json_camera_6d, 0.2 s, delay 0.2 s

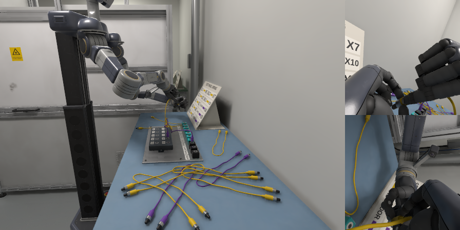R 27 -83 1191, 66 68 32, -16 -28 94, 1, tips 15 35 124, 16 58 125, 6 44 64, -10 42 56, -22 41 52. L 39 -60 1189, -22 47 -85, -81 39 43, 3, tips 17 -34 106, 19 -58 108, 7 -45 62, -10 -43 55, -22 -42 50. Base. Camera 405, -1 -96 -26
{"right": {"position": [0.027, -0.083, 1.191], "rotation": [-0.734, 0.675, 0.077, -0.162, -0.284, 0.945], "gripper": 0.001, "thumb": [0.015, 0.035, 0.124], "index": [0.016, 0.058, 0.125], "middle": [0.006, 0.044, 0.064], "ring": [-0.010, 0.042, 0.056], "little": [-0.022, 0.041, 0.052]}, "left": {"position": [0.039, -0.060, 1.189], "rotation": [-0.537, -0.788, -0.300, -0.815, 0.392, 0.427], "gripper": 0.003, "thumb": [0.017, -0.034, 0.106], "index": [0.019, -0.058, 0.108], "middle": [0.007, -0.045, 0.062], "ring": [-0.010, -0.043, 0.055], "little": [-0.022, -0.042, 0.050]}, "base": [0.000, 0.000, 0.000]}

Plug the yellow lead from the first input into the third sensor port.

{"right": {"position": [0.027, -0.083, 1.191], "rotation": [-0.734, 0.675, 0.077, -0.162, -0.284, 0.945], "gripper": 0.000, "thumb": [0.019, 0.059, 0.114], "index": [0.020, 0.034, 0.114], "middle": [0.006, 0.045, 0.063], "ring": [-0.010, 0.042, 0.056], "little": [-0.022, 0.042, 0.051]}, "left": {"position": [0.039, -0.060, 1.189], "rotation": [-0.537, -0.789, -0.300, -0.815, 0.392, 0.427], "gripper": 0.011, "thumb": [0.017, -0.028, 0.107], "index": [0.017, -0.064, 0.107], "middle": [0.007, -0.045, 0.064], "ring": [-0.010, -0.043, 0.056], "little": [-0.022, -0.042, 0.050]}, "base": [0.000, 0.000, 0.000]}
